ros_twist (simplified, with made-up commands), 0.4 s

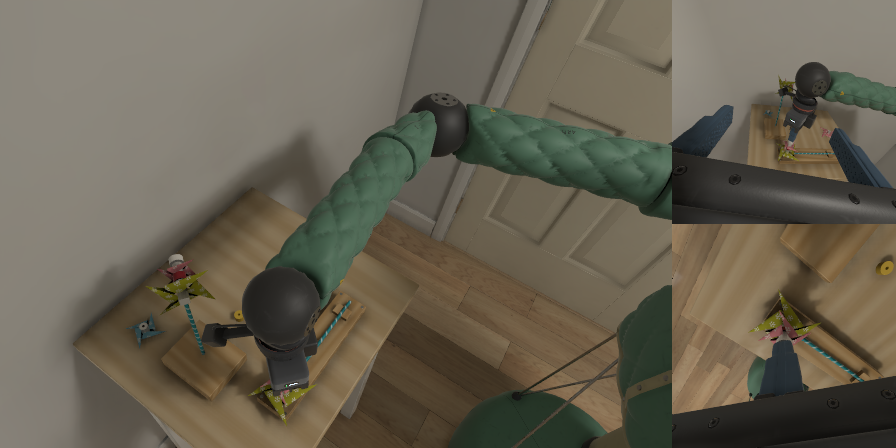R 726 244 112, 0 0 -100, 58 -82 0, 0. L 548 407 342, 88 -43 -19, -44 -90 -1, 110. Camera 623 473 782, 14 -61 -78, -94 -32 8

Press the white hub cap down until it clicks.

right_twist: {linear: {x: 0.001, y: 0.000, z: -0.019}, angular: {x: 0.00, y: 0.00, z: 0.00}}
right_gripper: {position: 0.000}
left_twist: {linear: {x: 0.000, y: 0.000, z: 0.000}, angular: {x: 0.00, y: 0.00, z: 0.00}}
left_gripper: {position: 0.110}
